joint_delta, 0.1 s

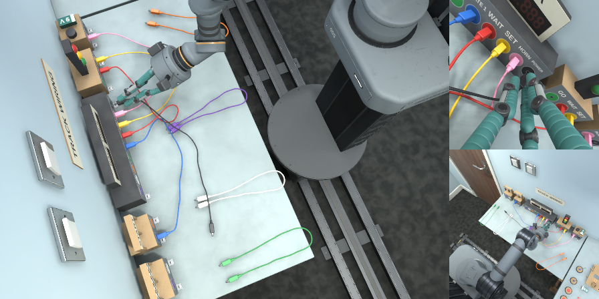R joints 80 -79 83 97 19 -72 110, 675 -156 48, 88 1 -47, 47 1 88, 14. Torso joints 841. Base. Camera 575 348 1078, -10 -25 -96, -93 37 0

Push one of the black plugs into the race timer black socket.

R488513500487495516494486 B500500500
